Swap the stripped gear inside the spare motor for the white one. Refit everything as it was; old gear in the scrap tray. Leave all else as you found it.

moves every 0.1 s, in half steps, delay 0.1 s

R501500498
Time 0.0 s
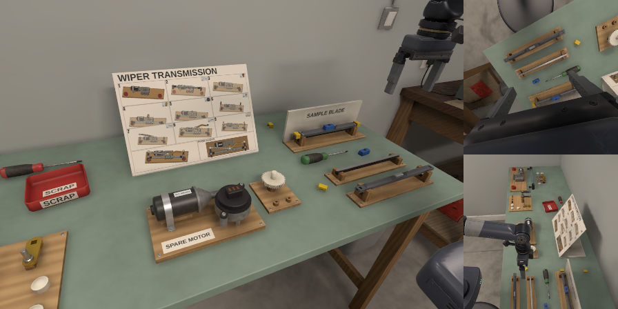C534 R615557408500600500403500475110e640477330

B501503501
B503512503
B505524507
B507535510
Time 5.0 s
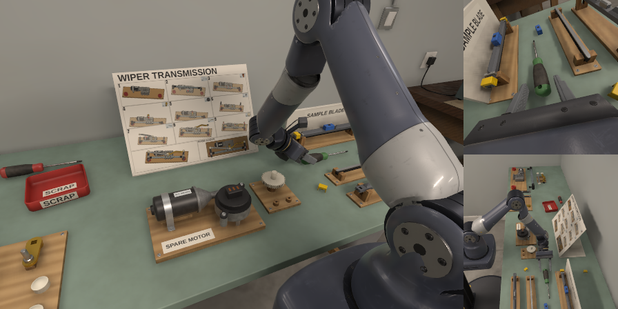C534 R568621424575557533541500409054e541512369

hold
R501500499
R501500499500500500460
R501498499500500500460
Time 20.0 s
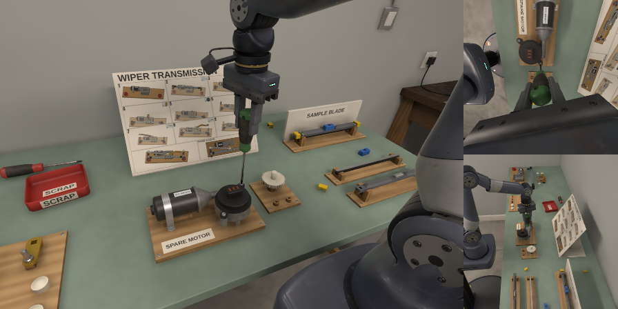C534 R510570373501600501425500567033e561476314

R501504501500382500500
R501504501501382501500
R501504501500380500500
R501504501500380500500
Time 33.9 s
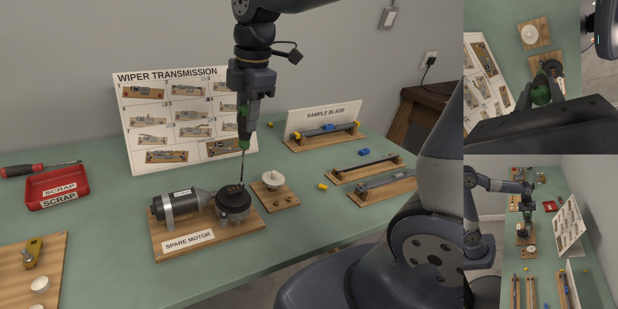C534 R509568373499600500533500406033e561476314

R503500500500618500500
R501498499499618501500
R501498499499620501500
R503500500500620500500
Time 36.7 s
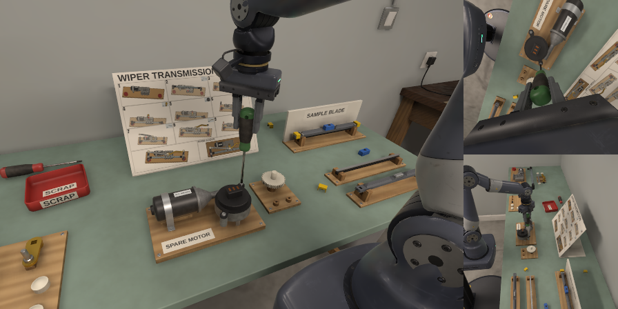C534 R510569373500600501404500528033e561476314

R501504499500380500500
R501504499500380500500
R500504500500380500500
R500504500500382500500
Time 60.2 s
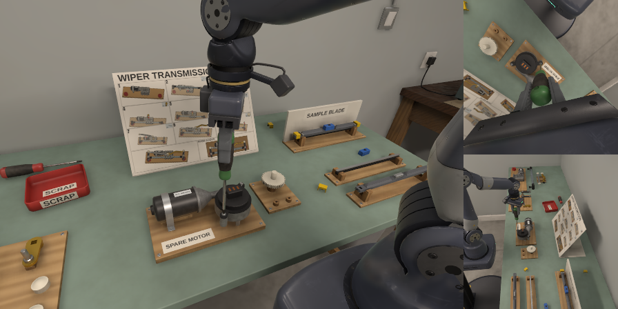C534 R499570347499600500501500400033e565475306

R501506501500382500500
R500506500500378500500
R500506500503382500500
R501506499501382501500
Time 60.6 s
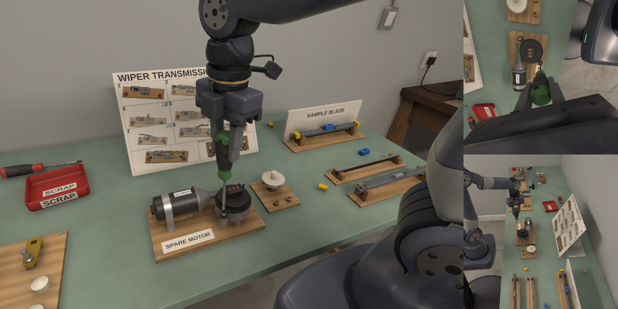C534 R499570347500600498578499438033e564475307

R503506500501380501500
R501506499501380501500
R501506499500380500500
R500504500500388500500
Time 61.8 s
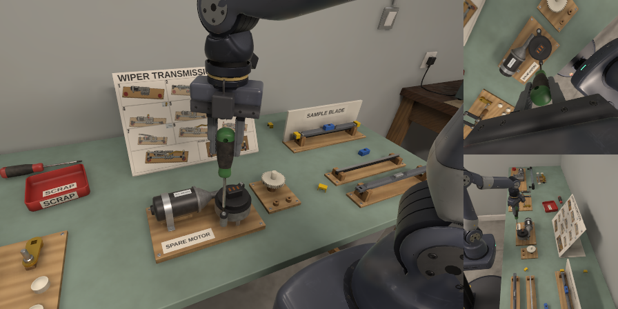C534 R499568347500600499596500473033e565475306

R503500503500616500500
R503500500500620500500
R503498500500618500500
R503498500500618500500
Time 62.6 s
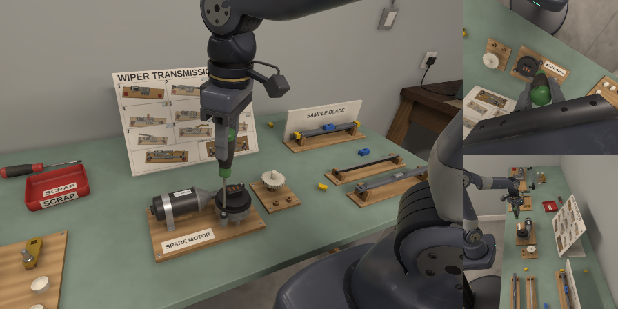C534 R499568347499600501452500413033e566475305

R503498500500616500500
R503498500500616500500
R501500499500620500500
R501500499499618501500
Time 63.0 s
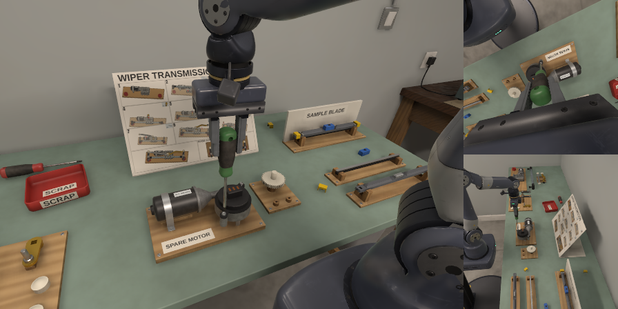C534 R499568347500600501402500483033e566475305

R501498499499618501500
R503498500500618500500
R501500499500620500500
R501500499500610500500
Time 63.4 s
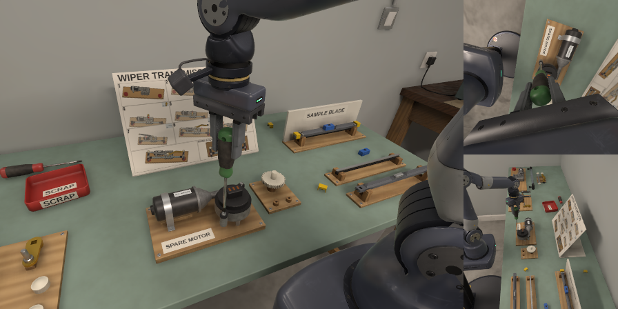C534 R500568347501600501425500567033e565475306

R501498499500566500500
R501498501500526500500
hold
hold
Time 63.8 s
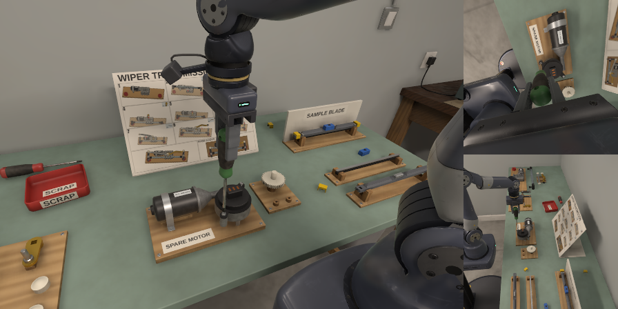C534 R499568347501600500459500591033e565475306

R501508499
R503516497500492500500
R503512500500450500500
R503506500499406499500
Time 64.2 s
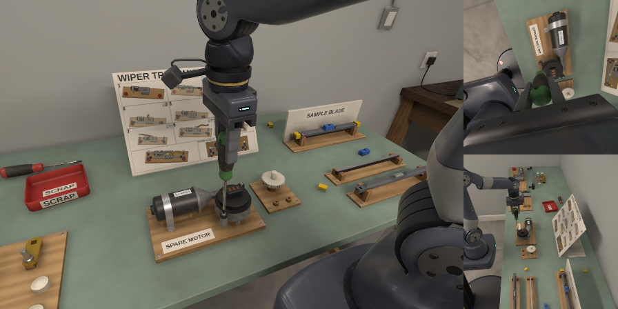C534 R499570347501600501452499588033e565475306

R503506500499386499500
R503506500500382500500
R504506502500380500500
R503506503499378499500
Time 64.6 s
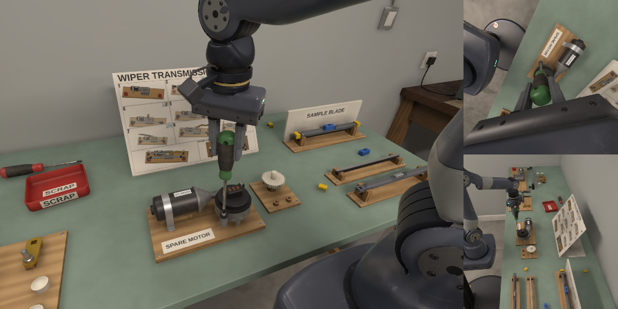C534 R500570347500600502403499522033e565475306

R501506501499380499500
R501506501501380499500
R503506500500380500500
R501506501500382500500
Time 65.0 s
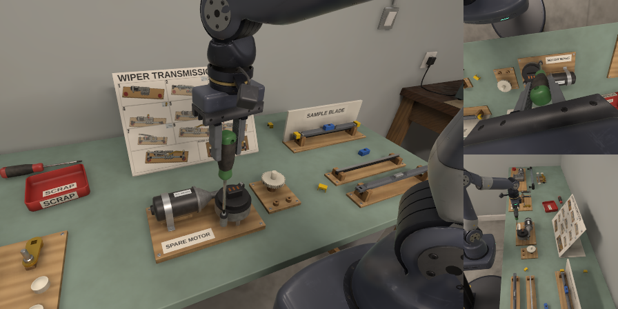C534 R499570347499600501422500438033e565475306

R501506501501380499500
R500506500501380499500
R501506501500380500500
R501506501500380500500
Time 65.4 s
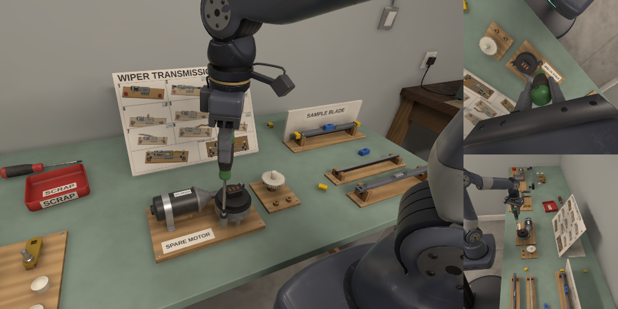C534 R499570347499600500500500400033e565475306

R500506500500380500500
R501506499500380500500
R501506499500380500500
R501506499500382500500
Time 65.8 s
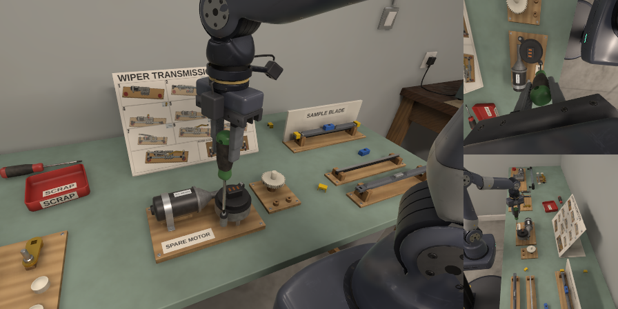C534 R499570347499600499579500438033e564475306

R501506499500382500500
R501506499500380500500
R501506499500378500500
R503504500500390500500
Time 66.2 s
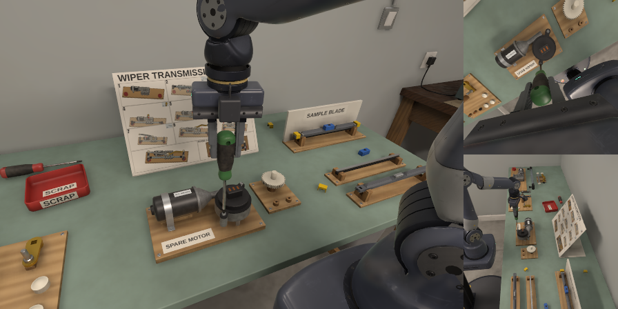C534 R499569347501600499597500523033e564475306

R503496500499432501500
R503490500499482501500
R501488499500544500500
R500494500500594500500
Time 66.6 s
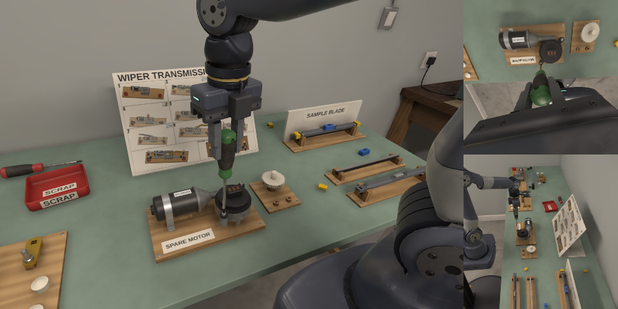C534 R499568347501600499584500555033e564475306

R501498501500614500500
R503500503500616500500
R501500501500618500500
R501498501500618500500
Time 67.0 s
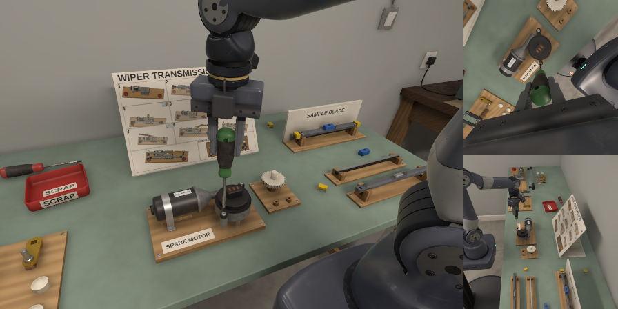C534 R499568347499600499596500472033e565475306

R503498500500618500500
R503500500500618500500
R503500500500616500500
R504498502500618500500
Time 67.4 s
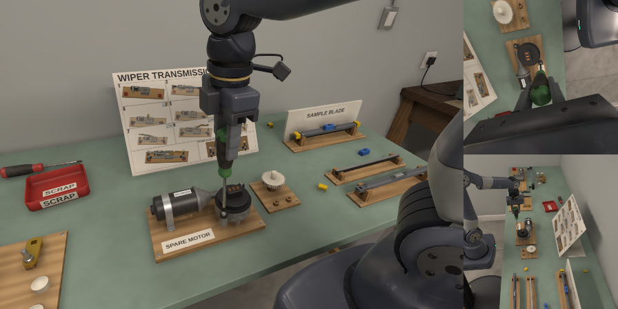C534 R499568347499600500539500408033e565475306

R503498500499618501500
R503498500499618501500
R503498500500616500500
R503498500500618500500
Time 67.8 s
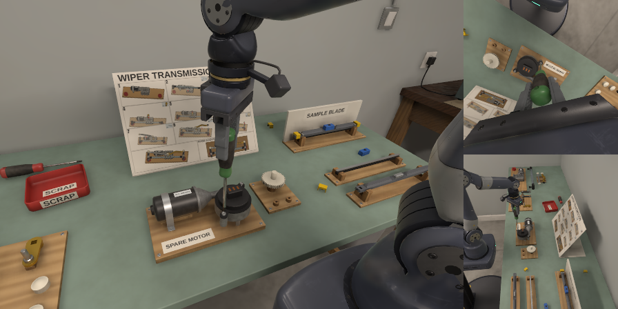C534 R500568347499600501452500412033e566475305

R501500499500618500500
R501500499500618500500
R503498500500620500500
R503498500499620501500
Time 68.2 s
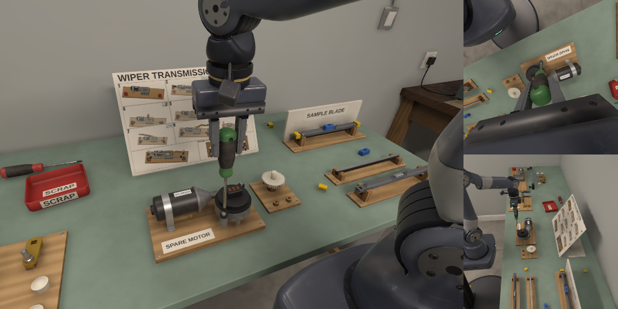C534 R500568347500600502402500482033e566475305

R500500500499620501500
R500500500500620500500
R501498499500616500500
R501498499500610500500
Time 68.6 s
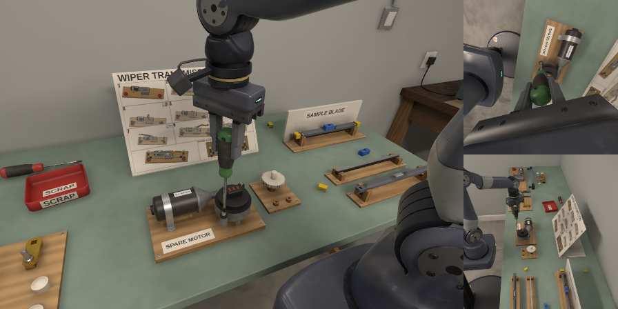C534 R499568347501600501425500566033e565475306

R503498500500568500500
R503500500500526500500
hold
hold
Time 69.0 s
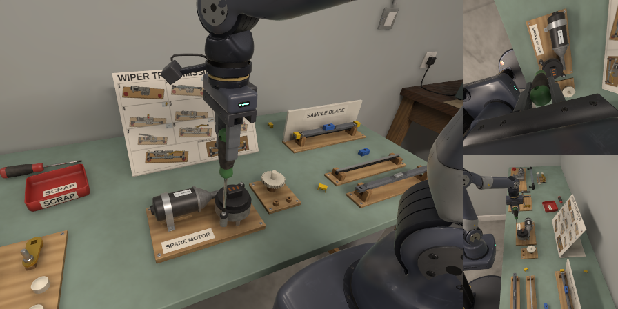C534 R500568347501600500459500591033e565475306

R501508501
R501514501500492500500
R501510501500450500500
R503508500500404500500
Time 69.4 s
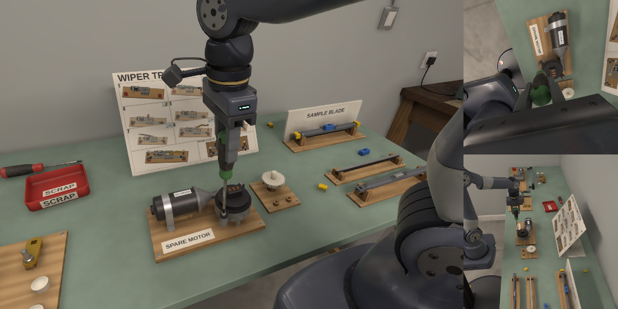C534 R499569347501600501452500588033e565475306

R503506500500386500500
R501506501500382500500
R501506501499382499500
R501506501499380499500
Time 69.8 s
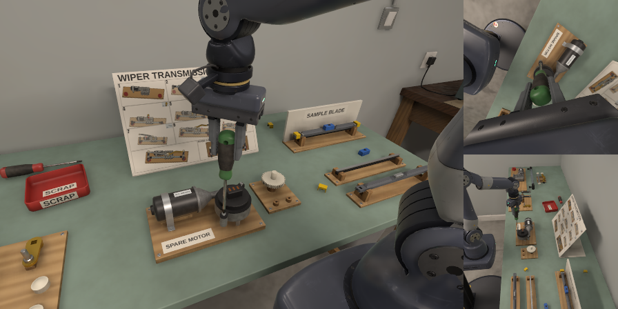C534 R499569347500600502403500522033e565475306

R503506500500380500500
R503506500500382500500
R501506501500380500500
R501506501500380500500
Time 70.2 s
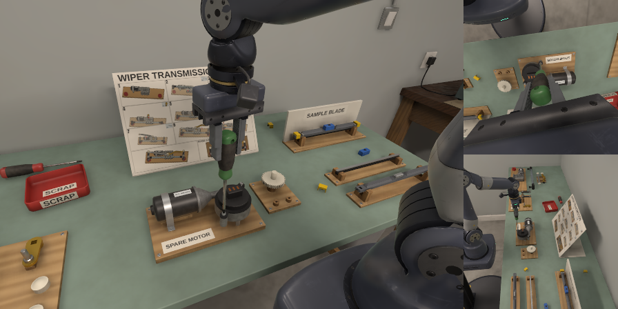C534 R499569347499600501422500438033e565475305

R501506501501380499500
R500506500501382499500
R500506500501382499500
R501506501500380500500
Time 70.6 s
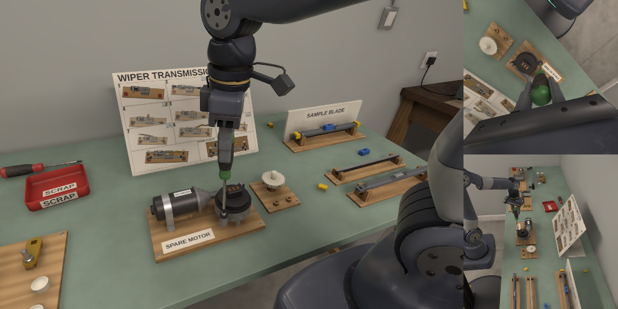C534 R499569347499600500500500400033e565475306

R501506501500380500500
R500506500500380500500
R501506499500382500500
R501506499501380501500
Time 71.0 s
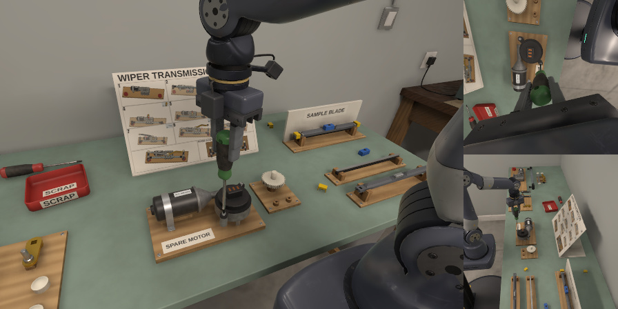C534 R499569347499600499578500438033e564475306

R501506499501380501500
R501506499500380500500
R503506500500380500500
R503504500500388500500
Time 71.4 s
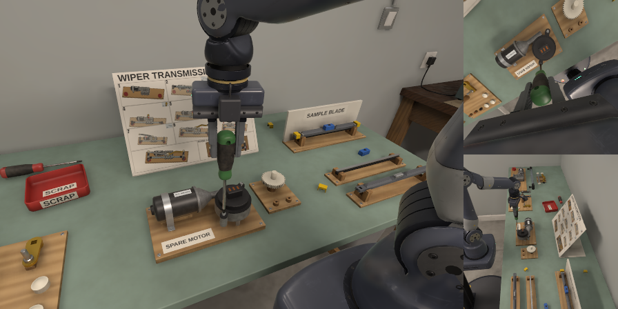C534 R499569347500600499597500523033e564475306

R503496500500432500500
R500490500500484500500
R500488500500544500500
R501494501500594500500
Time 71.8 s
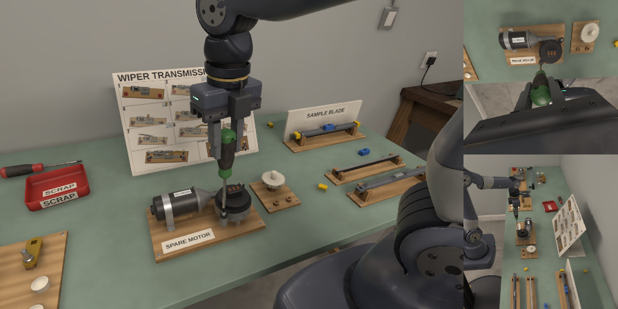C534 R499568347501600499584500555033e564475306

R501498501500614500500
R503500500500618500500
R503500500500618500500
R501498501500618500500
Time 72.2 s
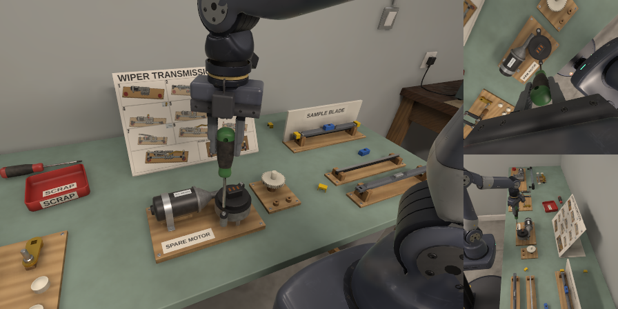C534 R499568347500600499596500473033e565475306

R501498501500618500500
R503498503500618500500
R504500502500618500500
R503500500500618500500
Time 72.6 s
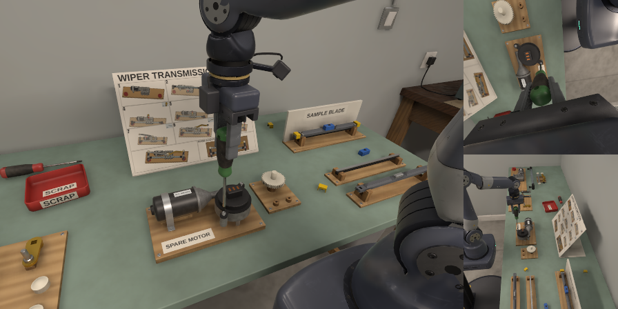C534 R499568347499600500538500408033e565475306

R501498499500616500500
R503498500500618500500
R503498500499620501500
R503500500499620501500
